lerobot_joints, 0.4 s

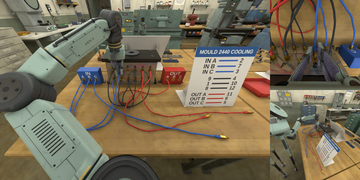R joints -46 113 68 92 -110 -104 -39, 724 -48 131, 12 -3 -99, 24 97 0, 13. Torso joints 538. Base. Head -14 41. Camera 238 -21 405, 73 -19 -66, -25 -97 0
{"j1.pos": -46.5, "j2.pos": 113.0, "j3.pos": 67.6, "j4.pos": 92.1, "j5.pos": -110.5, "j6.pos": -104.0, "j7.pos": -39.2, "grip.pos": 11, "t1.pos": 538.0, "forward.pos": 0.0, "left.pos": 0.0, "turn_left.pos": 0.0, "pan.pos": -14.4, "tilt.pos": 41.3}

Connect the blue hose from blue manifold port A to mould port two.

{"j1.pos": -44.0, "j2.pos": 113.0, "j3.pos": 68.9, "j4.pos": 88.6, "j5.pos": -109.1, "j6.pos": -104.1, "j7.pos": -37.8, "grip.pos": 0, "t1.pos": 538.0, "forward.pos": -0.1, "left.pos": 0.0, "turn_left.pos": 0.0, "pan.pos": -14.4, "tilt.pos": 41.1}
